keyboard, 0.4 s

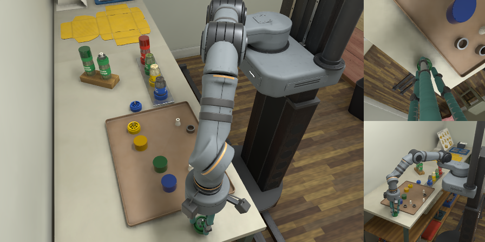R 56 735 334, 0 100 0, -31 -1 95, 39. Base. Camera 766, 0 71 70, 100 0 0

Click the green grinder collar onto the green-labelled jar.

> a3 r31 w12 x10
